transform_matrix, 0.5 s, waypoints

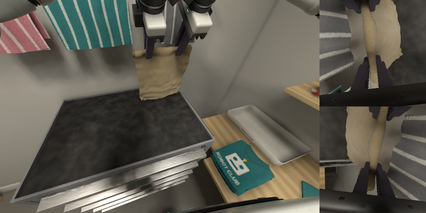R 610 -151 1228, 56 8 -83, 82 13 56, 17. L 595 -28 1227, 55 8 -83, -82 -13 -56, 17. Base. Head -8 45. Camera 151 -12 1374, 70 -10 -71, -14 -99 0
right matrix: -0.150 0.818 0.556 0.610 0.989 0.126 0.081 -0.151 -0.004 0.561 -0.828 1.228; gripper: 0.017
left matrix: 0.148 -0.822 0.550 0.595 -0.989 -0.125 0.080 -0.028 0.003 -0.556 -0.831 1.227; gripper: 0.017
base: 0.000 0.000 0.000
head: -0.139 0.787

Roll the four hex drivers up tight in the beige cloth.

right matrix: -0.151 0.825 0.544 0.607 0.989 0.128 0.079 -0.152 -0.004 0.550 -0.835 1.223; gripper: 0.012
left matrix: 0.148 -0.829 0.540 0.590 -0.989 -0.125 0.081 -0.027 0.000 -0.546 -0.838 1.221; gripper: 0.012
head: -0.139 0.784
